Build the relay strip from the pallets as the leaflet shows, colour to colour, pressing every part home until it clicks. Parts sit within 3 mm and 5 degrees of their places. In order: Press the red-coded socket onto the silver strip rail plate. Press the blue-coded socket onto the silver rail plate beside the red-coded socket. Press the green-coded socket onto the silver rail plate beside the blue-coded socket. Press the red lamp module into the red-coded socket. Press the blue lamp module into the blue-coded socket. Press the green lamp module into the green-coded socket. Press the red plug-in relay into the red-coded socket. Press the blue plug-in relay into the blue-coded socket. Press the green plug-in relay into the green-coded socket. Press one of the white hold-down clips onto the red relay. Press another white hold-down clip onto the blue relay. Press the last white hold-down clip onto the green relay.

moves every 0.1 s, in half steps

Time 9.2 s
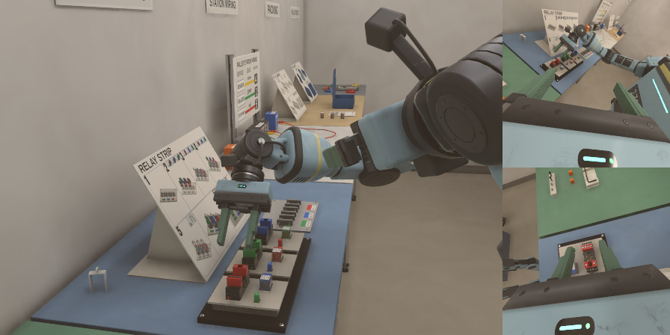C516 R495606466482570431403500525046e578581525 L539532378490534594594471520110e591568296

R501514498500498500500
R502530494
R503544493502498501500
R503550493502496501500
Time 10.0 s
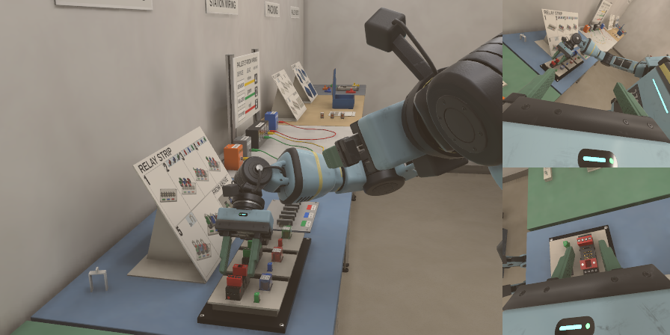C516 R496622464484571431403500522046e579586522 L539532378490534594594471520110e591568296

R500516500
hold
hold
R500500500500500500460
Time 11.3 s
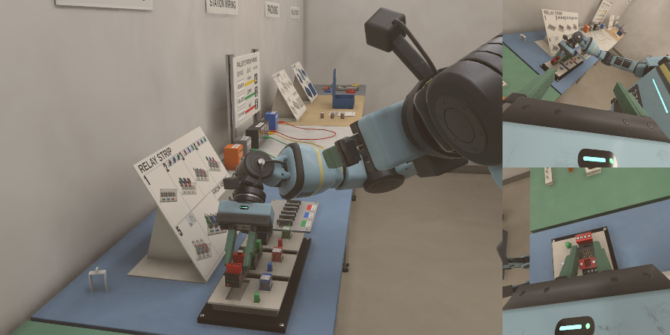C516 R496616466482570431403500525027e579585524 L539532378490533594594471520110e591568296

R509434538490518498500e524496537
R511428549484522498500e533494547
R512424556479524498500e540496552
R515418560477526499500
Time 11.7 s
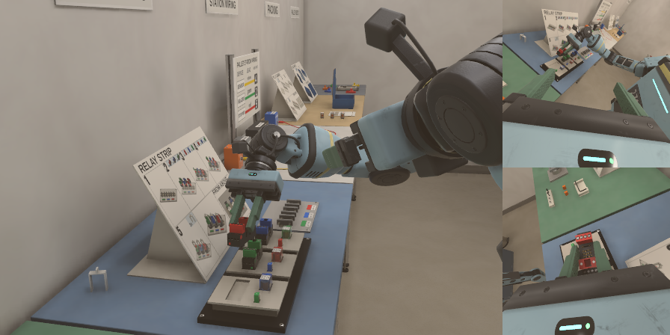C516 R498600477470561427409505541027e586584534 L539532378490533594594471520110e591568296

R524428565478526502500
R532434573479526505500
R538446579482524508500
R540458584486524514500
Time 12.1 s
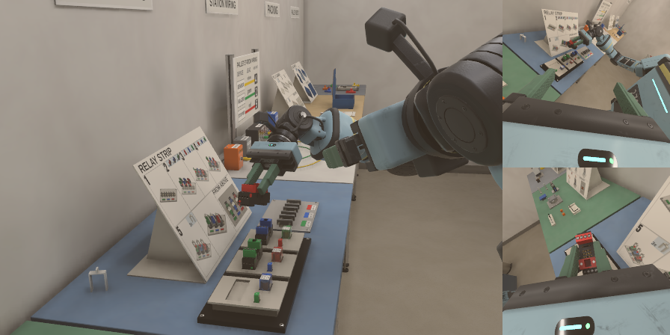C516 R506586494452549427419508558027e601582547 L539532378490533594594471520110e591568296

R538474590490526515500
R534486593497528514500e593490541
R527498595502532512500
R521508594503534510500
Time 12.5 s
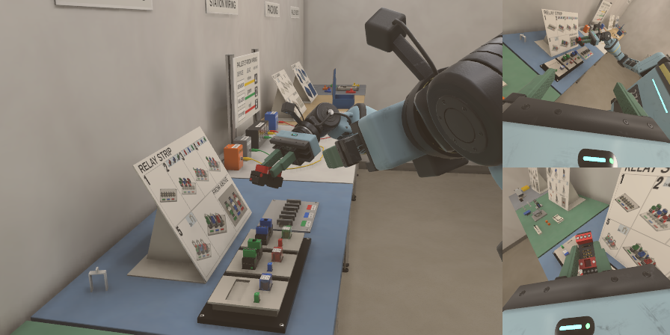C516 R513584515432542440434501575027e622580557 L539532378490533594594471520110e591568296

R515514594504534506500
R510518594506534502500
R506522593506534500500
R506526595507536498500e539502500
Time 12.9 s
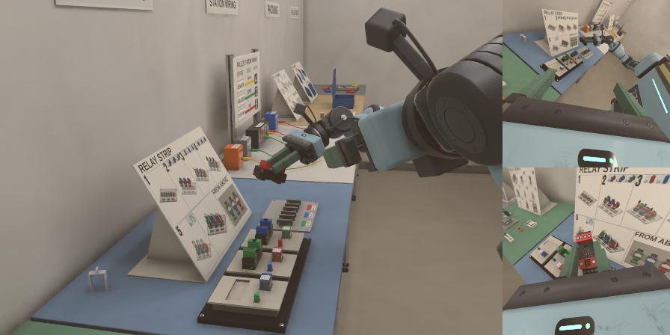C516 R515588534419542458453497588027e635577559 L539532378490533594594471520110e591568296

R508526595506536496500
R509528596504536495500
R510534599503536493500
R512536601502534490500
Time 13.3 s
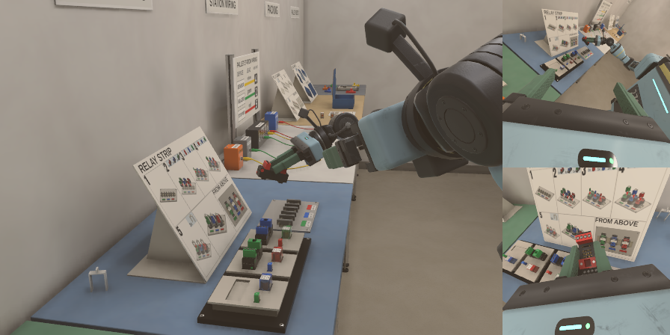C516 R518595558413547486482495598027e641578559 L539532378490533594594471520110e591568296

R513538602501532487500
R519542600500532485500
R522546597498530484500
R526552592497526481500
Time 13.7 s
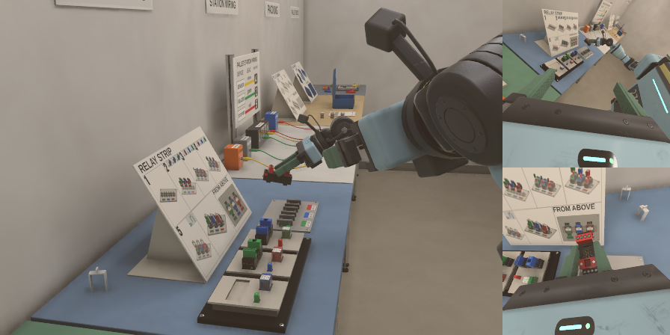C516 R523605580418557505504498600027e642577559 L539532378490533594594471520110e591568296

R530558587496520477500
R532556583494518476500
R529548578494520483500
R524538570496518488500
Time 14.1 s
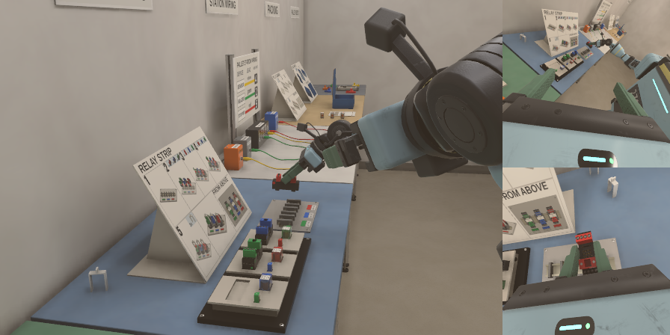C516 R529616598429569513518500598027e640574561 L539532378490534594594471520110e591568296

R515534543498512493500
R507530516
R501518503
hold
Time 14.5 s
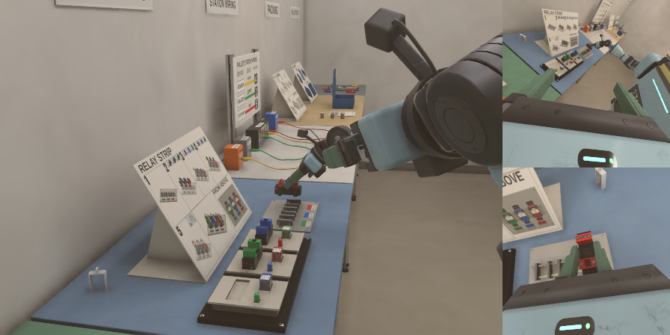C516 R531621602431571515522500598027e638575560 L539532378490534594594471520110e591568296

hold
R500500500
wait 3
R510504497501502498500
R517510494501504498500
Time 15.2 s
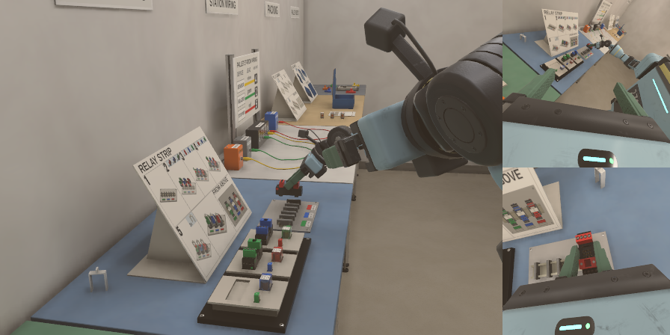C516 R532622602431571516522500597027e639575560 L539532378490534594594471520110e591568296

R517518494
R512520498
R504518500501500498500
R503518499
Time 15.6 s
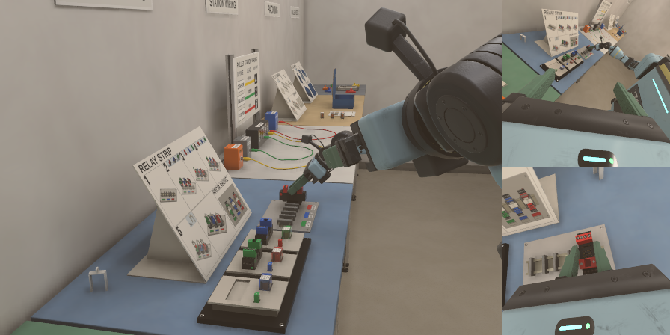C516 R534626601432572517524499597027e641577560 L539532378490534594594471520110e591568296

R500514500
R500510500
R502508501
hold
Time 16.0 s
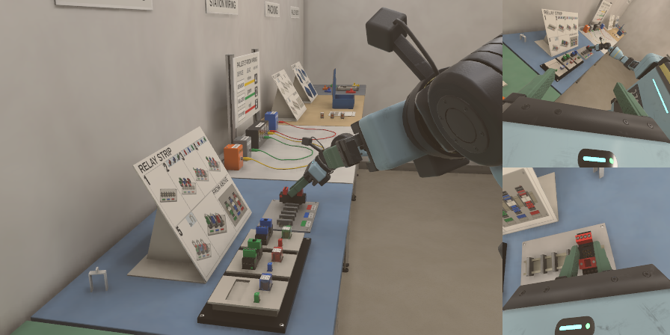C516 R534627601432571517524499597027e641577559 L539532378490533594594471520110e591568296

hold
R502512501
R502516501
R504518500498500495500
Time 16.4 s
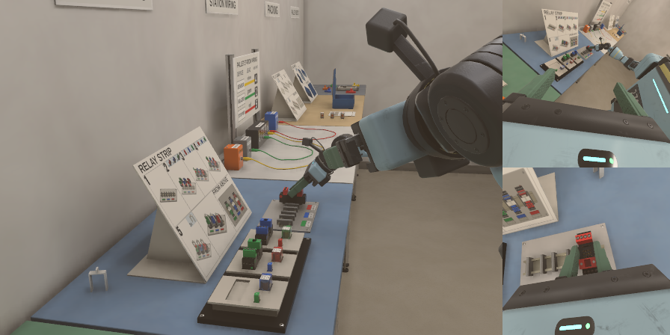C516 R534628601431571517524499597027e641578559 L540532378490533594594471520110e591568296

R504520500
R504520500
hold
R504516500
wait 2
R504520500498502495500
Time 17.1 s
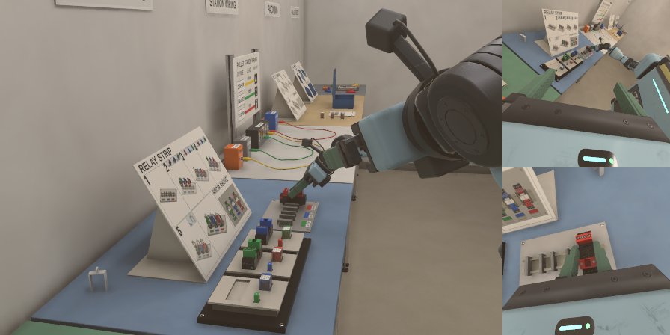C516 R534628601432571517523499597027e640578559 L539532378490533594594471520110e591568296

R504526500
R505534498498500493500
R507542498497500492500
R507546498
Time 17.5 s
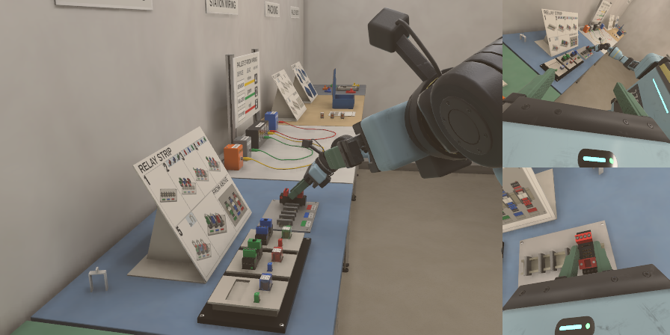C516 R535629601433572517524499597028e640578559 L540532378490533594594471520110e591568296

R504546500497500492500
R504548500
hold
R503540499
R500538500498500495500
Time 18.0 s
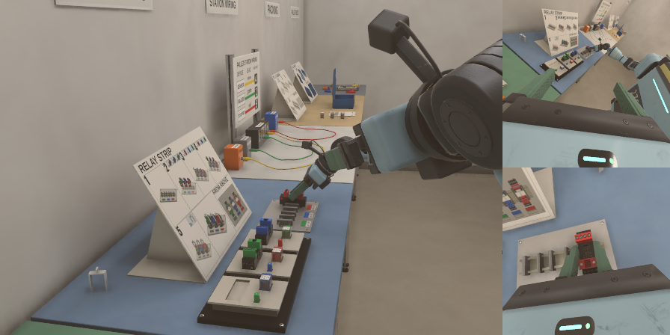C516 R535630601433572517524499597027e639578559 L540532378490533594594471520110e591568296

R500538500497500497500
R500536500
R499526502499500497500
R497514501
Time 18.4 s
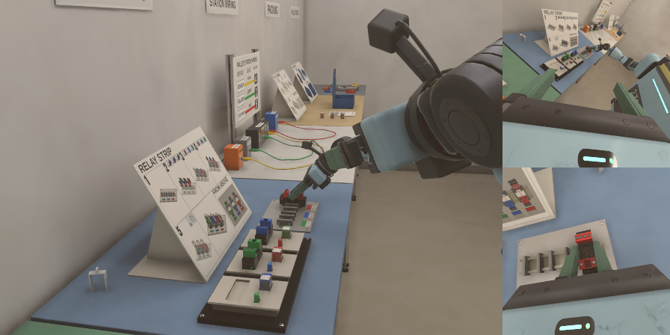C516 R535630601433572517524499597027e640578559 L540532378490533594594471520110e591568296

R497504501500500500500
R497496501
R497494501
hold
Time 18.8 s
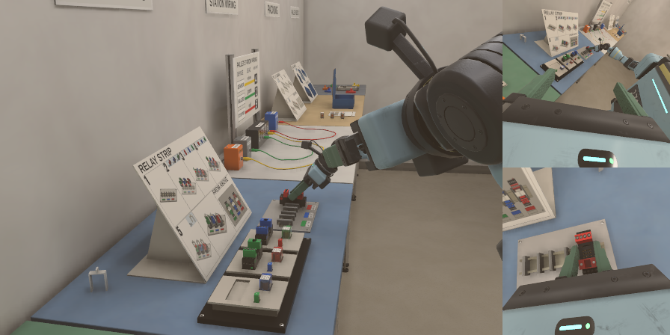C516 R535630601433572517524499597027e640578559 L539532378490534594594471520110e591568296

hold
hold
hold
R497500503499500497500
R496506505497500490500
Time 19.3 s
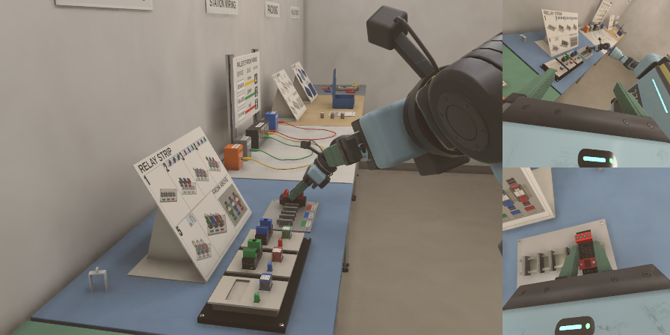C516 R535630601434573517524499597027e639577559 L540531378490533594594471520110e591568296

hold
R499506504501500498515
hold
hold
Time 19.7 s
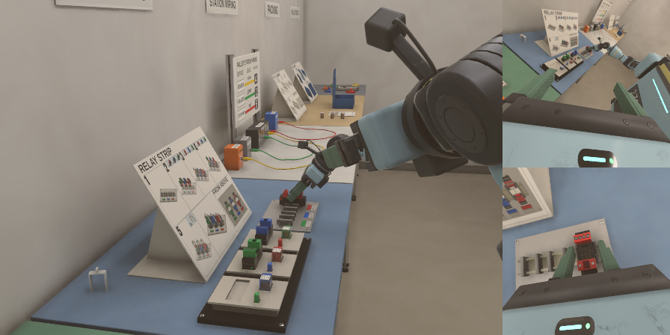C516 R534631601437576516524499597042e638576560 L539532378490534594594471520110e591568296

R500502500
hold
hold
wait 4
R501502498
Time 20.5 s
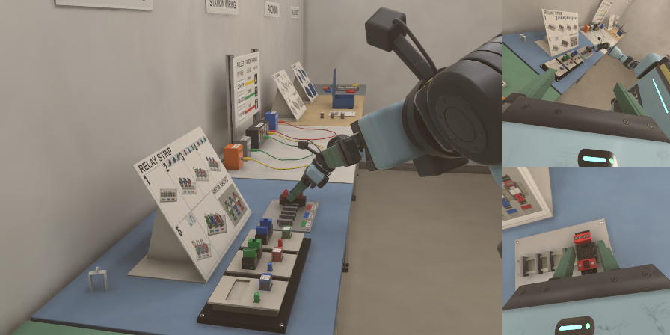C516 R534631601436575516524499597042e638576560 L539532378490533594594471520110e591568296

hold
hold
hold
R500484500
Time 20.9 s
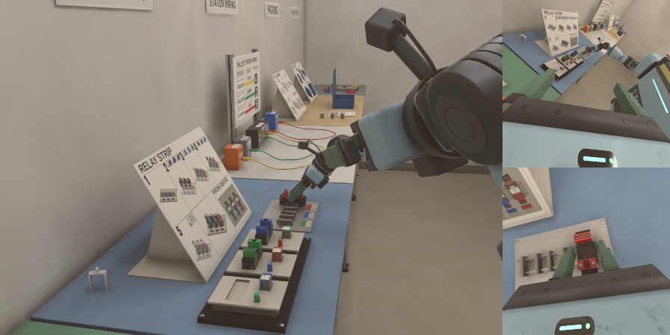C516 R534631601437576516524499597042e638577560 L539532378490534594594471520110e591568296

R500468500
R501452498
R499446491498496499500
R493440480500488500500
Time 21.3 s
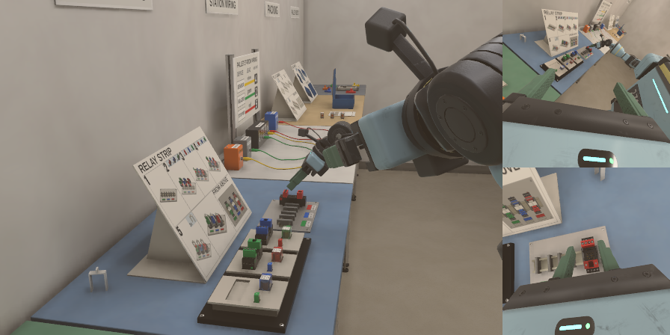C516 R534620600436575515522499598042e639572562 L539532378490533594594471520110e591568296

R489444468500480500504
R483460455500474500500
R480478447499470502500
R480490443497466501500
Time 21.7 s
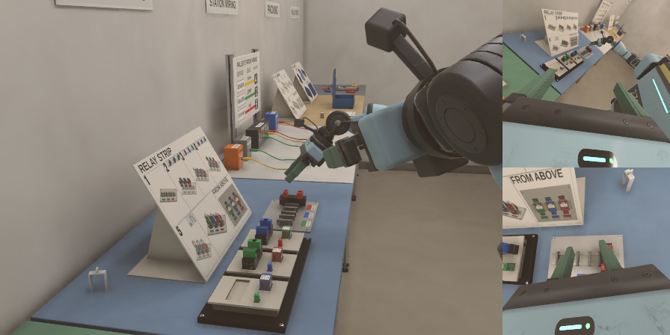C516 R530612590434575501501500600046e639569563 L539532378490534594594471520110e591568296

R480496443498464499500
R480500441500464500500e480508496
R480500441499464502500
R480502441499464502500
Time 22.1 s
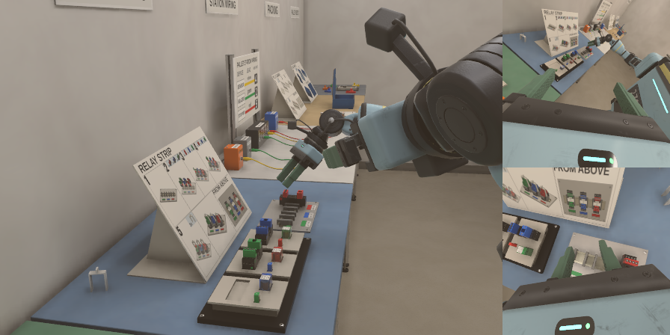C516 R526612578435575484477500597046e634570563 L539532378490534594594471520110e591568296

R480500441499466502500
R480500441498466499500
R482500441498464499500
R482500441499464502500
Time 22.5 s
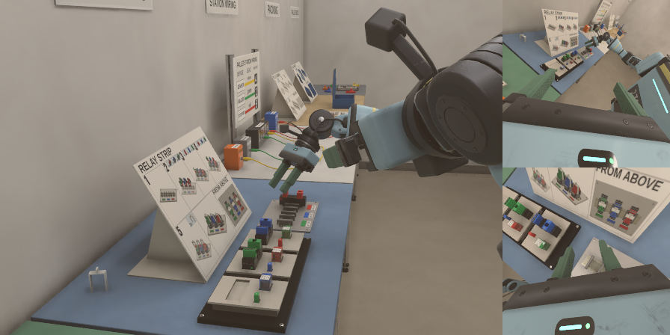C516 R521612563443574465448501585046e627571561 L539532378490534594594471520110e591568296

R482502441499466502500
R482500443499466502500
R484500442500464500500
R484500442500464500500
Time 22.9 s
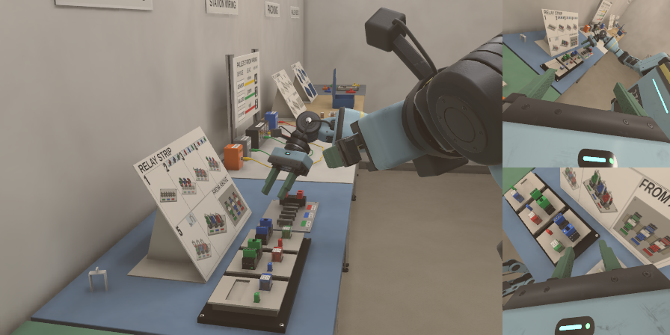C516 R517612550454573450427501568046e618575558 L539532378490534594594471520110e591568296

R483500444499466502500
R483502444499466502500
R483502444500464500500
R483502444498466499500
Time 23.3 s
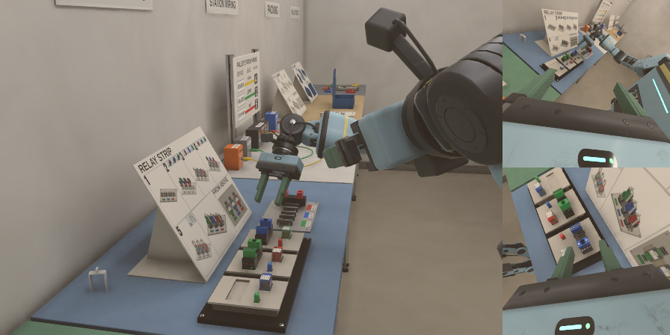C516 R513612537469572439411500546046e606577552 L539532378490534594594471520110e591568296

R485502447498468499500
R487504452500470500500
R488506459499474502500
R492514471499482502500
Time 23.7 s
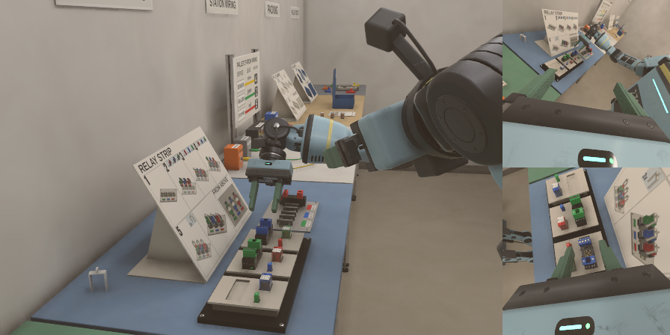C516 R510613527482572432403500526046e596577546 L539532378490534594594471520110e591568296

R496518483500488500500
R498512493
R499504497
hold
hold
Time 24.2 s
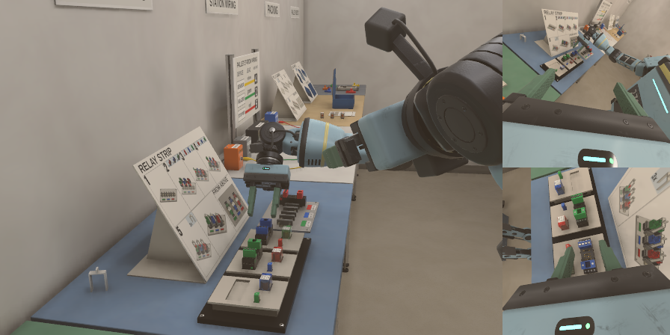C516 R510615525485572432403500522046e593578544 L539532378490534594594471520110e591568296

hold
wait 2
R503510497
R506520496502500501500
R506528496
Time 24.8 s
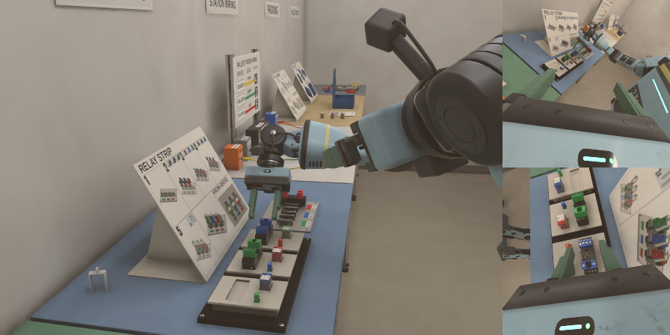C516 R510617525485572432403500522046e594579544 L539532378490534594594471520110e591568296

R503532499
R500532500
R500524500
R500514500
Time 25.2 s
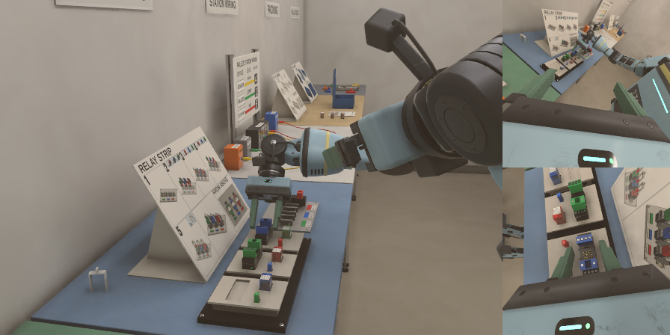C516 R511624525485572432403500522046e594581543 L539532378490534594594471520110e591568296

hold
hold
R500498500500500500460
R500498500500500500460
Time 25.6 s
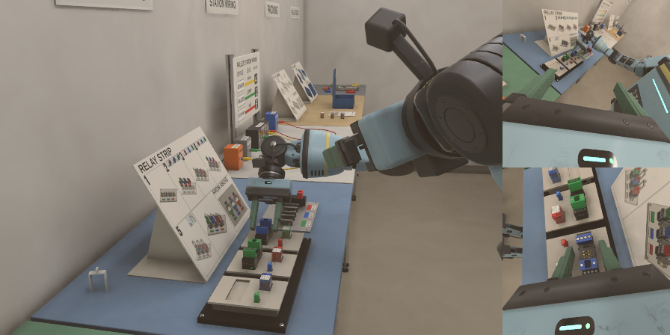C516 R511624525485572432403500522046e594581543 L539532378490534594594471520110e591568296

R500500500500500500460
R499500502500500500469
hold
R500500500
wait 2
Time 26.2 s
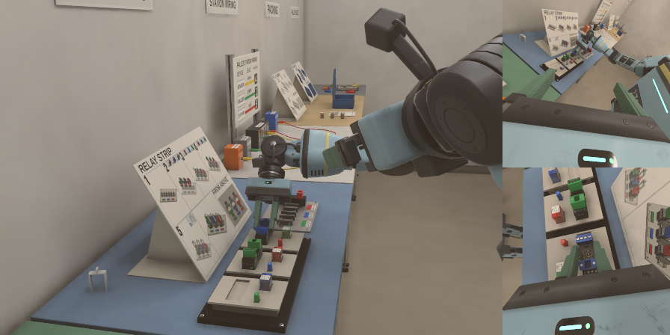C516 R511624525485572432403500522027e594581543 L539532378490534594594471520110e591568296

R500484500
R500468500500502500500
R502454507500506500500e514494514
R507452516500512500500e522496520
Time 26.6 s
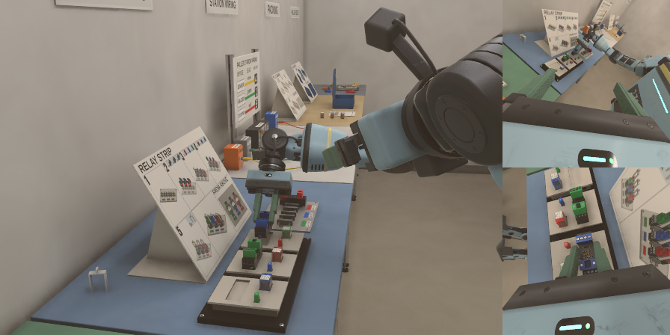C516 R511618525483572433403500525027e595580545 L539532378490533594594471520110e591568296

R509464527500520500500
R509474536497528501500
R512488539497532501500
R512492541500532500500
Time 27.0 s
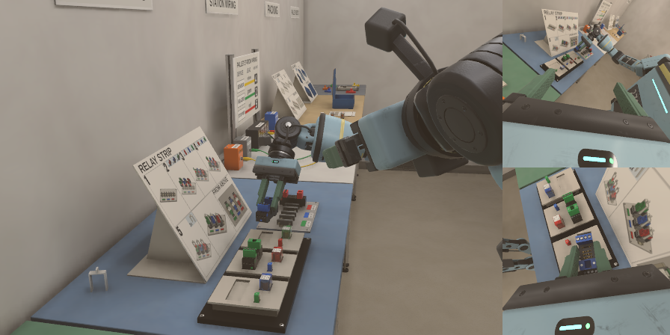C516 R513612533470572438410500543027e605579551 L539532378490533594594471520110e591568296

R511496543500534500500
R512498546498536499500
R514500546498536499500
R514500546499534502500
